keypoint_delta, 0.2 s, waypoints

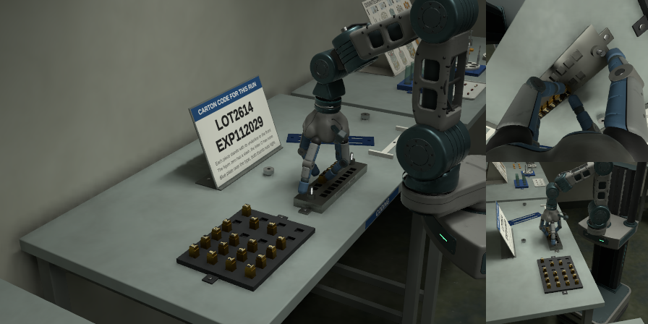R 171 655 1349, -4 100 3, -84 -5 54, 16, tips 0 -18 156, 98 0 156, 0 17 157, -98 0 155. Base. Camera 1604, -1 42 91, 100 3 0

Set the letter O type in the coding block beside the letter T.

R492471493505500497497500502t500499501i514500492m500503501r486500493 B500500500
